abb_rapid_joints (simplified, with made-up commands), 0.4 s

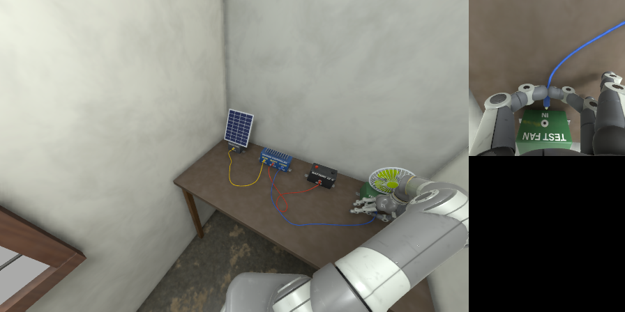R joints 65 60 18 66 -34 61 -122, 479 -587 977, 7 -5 -100, 51 86 0, 0, tips 0 -11 159, 30 108 170, 0 10 161, -30 95 176. Torso joints 892. Base. Camera 25 159 1771, 76 2 -65, 3 -100 0
MoveAbsJ [65.0,60.3,18.1,65.7,-33.8,60.6,-121.8], v10, fine, tool0;
g_MoveTo 0.0;
Set_thumb [0.0,-10.5,158.5];
Set_index [30.3,108.1,170.2];
Set_middle [0.0,10.3,160.7];
Set_ring [-30.3,94.6,176.3];
Set_torso [892.3];
Set_base [0.0,0.0,0.0];

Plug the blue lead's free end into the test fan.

MoveAbsJ [63.4,63.1,17.8,59.9,-34.4,63.9,-123.2], v60, fine, tool0;
Set_thumb [0.0,8.1,144.9];
Set_index [30.3,108.7,169.8];
Set_middle [0.0,-18.8,138.9];
Set_ring [-30.3,95.2,175.6];
Set_base [0.2,0.0,0.0];
